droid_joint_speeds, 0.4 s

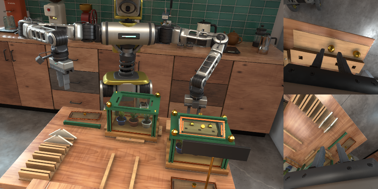R joints 111 68 -104 111 -81 92 90, 400 -311 281, 0 1 -100, -74 -67 -1, 35. L joints 89 68 -122 111 -103 60 -150, 362 330 63, 0 0 -100, 27 96 0, 37. Torso joints 479. Base. Camera 1378 -117 735, -88 14 -46, 14 99 5

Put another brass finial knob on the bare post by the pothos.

[0.00, 0.00, 0.00, 0.00, 0.00, 0.00, 0.00, 0.68, 0.00, 0.00, 0.00, -0.01, 0.01, 0.00, 0.00, 0.66, 0.000, 0.000, 0.000, 0.000]
